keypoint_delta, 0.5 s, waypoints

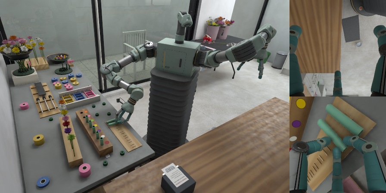R -141 831 1050, -50 78 -36, 64 62 45, 21, tips 0 -25 147, 20 9 148, -8 3 144. L 700 453 1122, 0 100 0, -90 0 44, 142, tips 0 82 147, 71 -41 147, -71 -41 147. Base. Camera 858, 2 51 86, 100 -4 0

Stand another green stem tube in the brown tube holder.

R496470500510508506494490490t500500500i492497497m504503499 L500500500 B500500500
